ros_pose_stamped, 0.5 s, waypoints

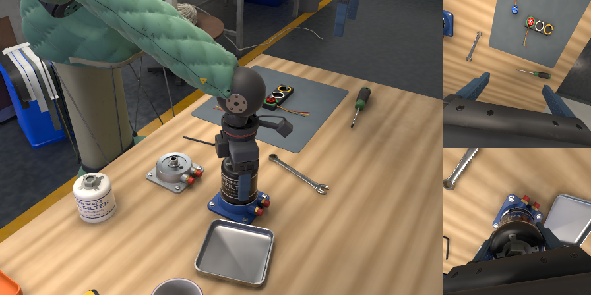R 800 -531 66, 0 0 -100, 64 -77 0, 76. L 886 -150 289, 0 0 -100, 0 100 0, 110. Camera 1061 -1095 624, -37 70 -61, 89 46 -1
right_pose: {position: {x: 0.7999, y: -0.5310, z: 0.0661}, orientation: {x: -0.941, y: -0.338, z: 0.001, w: 0.001}}
right_gripper: {position: 0.0761}
left_pose: {position: {x: 0.8865, y: -0.1502, z: 0.2892}, orientation: {x: 0.000, y: -1.000, z: -0.001, w: 0.001}}
left_gripper: {position: 0.1100}

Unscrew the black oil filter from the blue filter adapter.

right_pose: {position: {x: 0.8004, y: -0.5306, z: 0.0668}, orientation: {x: -0.941, y: -0.338, z: 0.001, w: 0.001}}
right_gripper: {position: 0.0646}
left_pose: {position: {x: 0.8867, y: -0.1505, z: 0.2888}, orientation: {x: 0.000, y: -1.000, z: -0.001, w: 0.001}}
